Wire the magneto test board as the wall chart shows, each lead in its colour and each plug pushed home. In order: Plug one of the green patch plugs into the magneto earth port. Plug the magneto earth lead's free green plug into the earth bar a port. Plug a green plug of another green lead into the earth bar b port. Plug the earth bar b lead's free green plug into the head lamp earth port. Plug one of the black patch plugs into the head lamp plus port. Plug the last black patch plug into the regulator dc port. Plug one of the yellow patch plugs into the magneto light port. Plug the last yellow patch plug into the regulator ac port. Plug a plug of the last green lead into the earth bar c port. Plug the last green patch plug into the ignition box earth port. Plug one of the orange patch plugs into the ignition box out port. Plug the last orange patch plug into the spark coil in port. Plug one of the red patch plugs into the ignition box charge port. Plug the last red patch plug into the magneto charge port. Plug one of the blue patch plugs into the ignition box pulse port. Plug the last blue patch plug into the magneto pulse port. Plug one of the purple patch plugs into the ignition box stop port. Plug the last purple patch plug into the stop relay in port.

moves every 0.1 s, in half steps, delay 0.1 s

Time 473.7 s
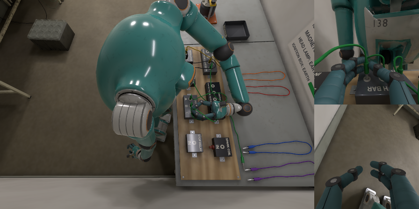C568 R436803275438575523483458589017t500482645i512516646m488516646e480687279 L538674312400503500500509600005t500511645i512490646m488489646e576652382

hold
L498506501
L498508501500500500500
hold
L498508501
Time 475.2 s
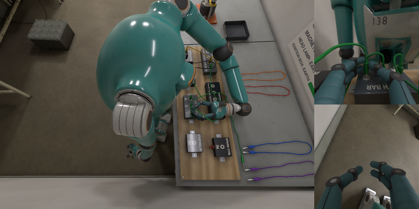C568 R436803275438575523483458589017t500482645i512516646m488516646e480687279 L538676313400503500500509600005t500511645i512490646m488488646e576652382

Lt500505501i500495500m500497500
Lt500504501m500497500
L500500500501500497500i500497500e505492502
L502492499505498488500i500499500e518478509
L504484498511498481500t500496500i500504500m500504500
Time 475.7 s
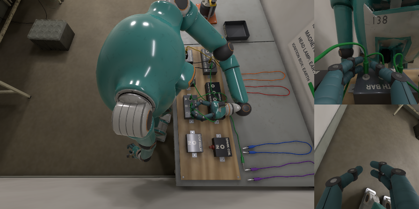C568 R436803275438575523483458589017t500482645i512516646m488516646e480687278 L538675313400507499500508600015t500516646i512484646m488484646e577650383

L502490499510500484500t500495500
Lt500495500i500505500m500505500
L500504500t500500499i500505500m500500499
Lt500501499i500505500m500500499
Lt500492497i500504498m500506498
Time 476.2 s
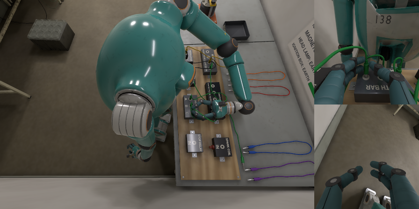C568 R436803275438575523483458589017t500482645i512516646m488516646e480687278 L538675312401514500500503600009t500514645i512490647m488486646e579648384

L500502500t500478490i500514493m500517494
L500504500t500467481i500523487m500526488
L500508500t500465477i500527485m500529485
L501514502m500528485
L501518502
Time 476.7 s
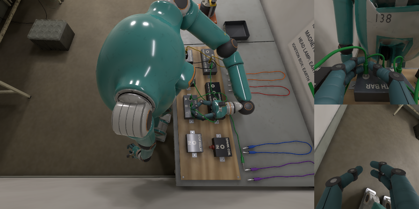C568 R436803275438575523483458589017t500482645i512516646m488516646e480687278 L538675312401514500500504600004t500510645i512490646m488487646e579648383

L498522501t500467478
L496526502
L498528501
L501522502
L499518503
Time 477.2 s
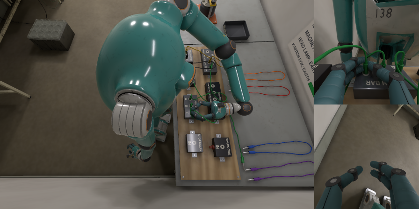C568 R436803275438575523483458589017t500482645i512516646m488516646e480687278 L538678312401513500500504600004t500510644i512490646m488487646e578649382

L499520503
hold
hold
L499510503t500468478i500526485
L501500502t500476486i500519490m500521490
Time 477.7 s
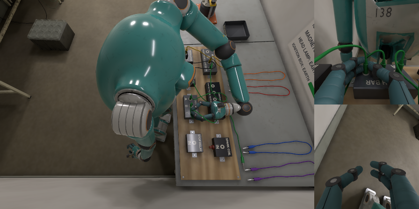C568 R436803275438575523483458589017t500482645i512516646m488516646e480687278 L538678313401513500500504600004t500510644i512490646m488487646e578650382

L505500502t500493496i500505497m500508497
L513498503t500506501i500495500m500498500
L528490502t500508501i500494500m500497500
L543480501t500508501i500494500m500497500
L547464500t500504501i500497500m500498500
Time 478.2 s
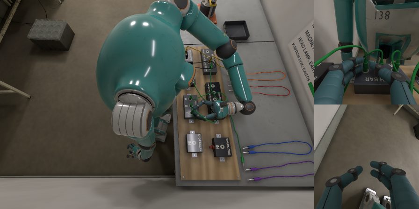C568 R436803275438575523483458589017t500482645i512516646m488516646e480687278 L543676313401514499500503600016t500517645i512484646m488484647e579647382

L547446500e523462497
L538428501t500499500e526456502
L529416499e524458508
L518418500e521464510
L509430500e516470510
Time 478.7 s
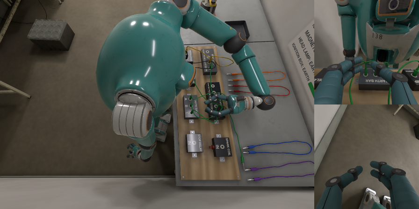C568 R436803275438575523483458589017t500482645i512516646m488516646e481687279 L553657313401514500500503600017t500518646i512483646m488483647e585637383

L504442500
L502456499
L500476500
hold
hold
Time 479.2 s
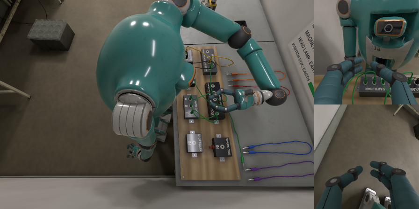C568 R436803275438575523483458589017t500482645i512516646m488516646e481687279 L553647313401514500500503600017t500518646i512483646m488483647e587633384

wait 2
B500500499
B501496493
B504488482
B508480469
B510474459
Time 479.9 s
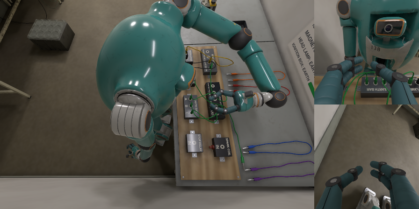C568 R434803274439575524485458590017t500482645i512516646m488516646e479687277 L553647310401514502503504600017t500518646i512483646m488483647e588633380

B511470452
B511468451
B511470453
B510474458
B508480467
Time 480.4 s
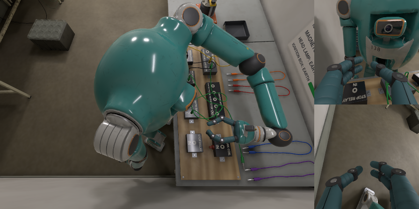C568 R424803267444575535500458591017t500482645i512516646m488516646e469687262 L546648281403514519520503598017t500518646i512483646m488483647e594633345

B505488480
hold
hold
hold
hold
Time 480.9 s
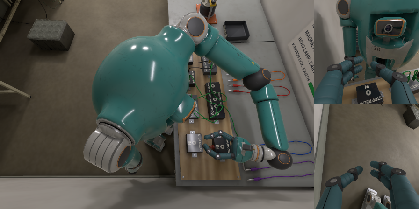C568 R420803265446575538506458591017t500482645i512516646m488516646e464687257 L543647272404514526526503596017t500518646i512483646m488483647e594633331

hold
hold
hold
L504500500
L524500494494500496500
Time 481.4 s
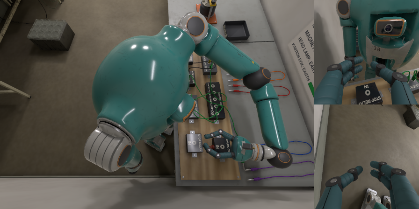C568 R420803265446575538506458591017t500482645i512516646m488516646e464687257 L543648272404514525526503596017t500518646i512483646m488483647e594633331

L546500488484502490500
L565500482477506485500
L575502480469508480500
L577504479463510476500
L574506482459512472500
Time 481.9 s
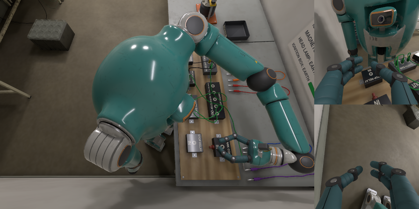C568 R420803265446575538506458591017t500482645i512516646m488516646e464687257 L558648267408531525531519593017t500518646i512483646m488483647e594627327

L568510483457516468500e503450480
L563514483457520468500e504450487
L555516485459524467500e508448494
L552520487458526465500e511456503
L548520489459530463500
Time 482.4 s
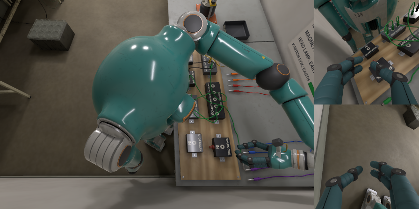C568 R420803265446575538506458591017t500482645i512516646m488516646e464687257 L577653262428567519558542570017t500518646i512483646m488483647e596612322

L544524489461532464500
L539528489463534463500
L536530491467536461500
L532534493471538461500
L528540493474538462500
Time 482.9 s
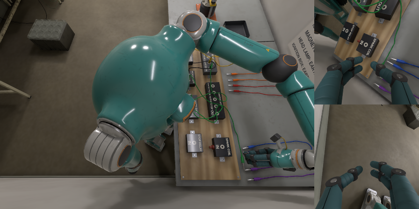C568 R420803265446575538506458591017t500482645i512516646m488516646e464687257 L588662259462592511589533532017t500518646i512483646m488483647e599608327

L526548494476538463500
L521552494481538463500
L516554496485534465500
L510556497490528471500
L506554499493518481500
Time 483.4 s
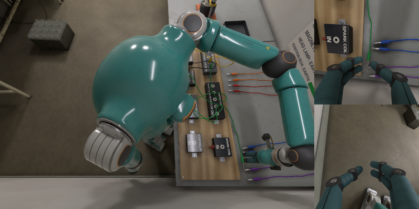C568 R420803265446575538506458591017t500482645i512516646m488516646e464687257 L595676258495600502600505497017t500518646i512483646m488483647e600611332

L504548498497510490500
L502528499
hold
hold
hold
L497530504499496498500
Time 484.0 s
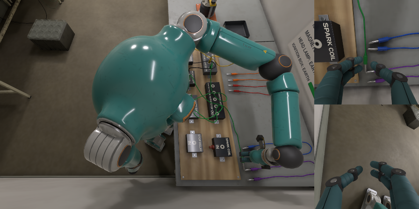C568 R420803265446575538506458591017t500482645i512516646m488516646e464687257 L595683257500600500600500493017t500518646i512483646m488483647e600615332

L496556505497494499500
L495554503498494501500
L500532500
L500520500
L498514501
